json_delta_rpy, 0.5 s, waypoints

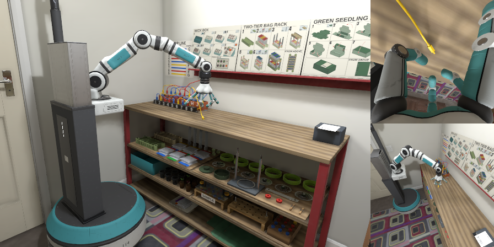R 577 -385 871, 2 2 -100, -53 -85 -2, 40, tips 0 -28 133, 112 -37 129, 17 22 132, -16 23 133, -112 -37 129. Base. Camera -622 -1312 1173, 71 65 -27, 68 -74 2

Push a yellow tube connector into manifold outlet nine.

{"arm": {"position": {"x": 18.2, "y": 27.2, "z": -59.8}, "rotation": {"roll": -0.1, "pitch": 0.5, "yaw": 9.9}, "thumb": {"thumb_x": 0.0, "thumb_y": 0.4, "thumb_z": 0.0}, "index": {"index_x": 0.2, "index_y": -0.1, "index_z": -0.2}, "middle": {"middle_x": -0.1, "middle_y": -0.3, "middle_z": -0.1}, "ring": {"ring_x": 0.1, "ring_y": -0.1, "ring_z": 0.1}}}
